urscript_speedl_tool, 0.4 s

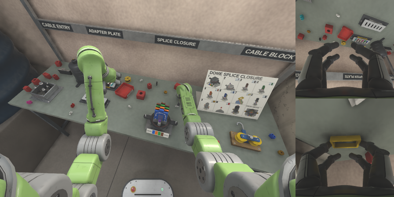R 299 773 608, 32 84 44, -81 0 58, 65, tips 18 -38 147, 18 43 147, -18 19 144, -18 -19 144. L -189 465 474, 0 87 50, -100 0 0, 29, tips 18 23 147, 18 -22 146, -18 -22 146, -18 22 146. Base. Head 0 52. Camera 1598, 0 79 61, 100 0 0

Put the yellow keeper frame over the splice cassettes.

speedl(in_tool([-0.050, 0.024, -0.093, -0.09, 0.01, -0.13]), a=5) # right
rq_move(155) # right
set_thumb([0.000, 0.017, -0.003]) # right
set_index([0.000, -0.027, -0.006]) # right
set_middle([0.000, -0.026, -0.006]) # right
set_ring([0.000, 0.025, -0.007]) # right
speedl(in_tool([0.000, 0.000, 0.001, 0.00, 0.00, 0.00]), a=5) # left
rq_move(197) # left
set_thumb([0.000, 0.000, 0.000]) # left
set_index([0.000, 0.000, 0.000]) # left
set_middle([0.000, 0.000, 0.000]) # left
set_ring([0.000, 0.000, 0.000]) # left
set_base([0.000, 0.000, 0.000])
set_head([0.00, 0.00])
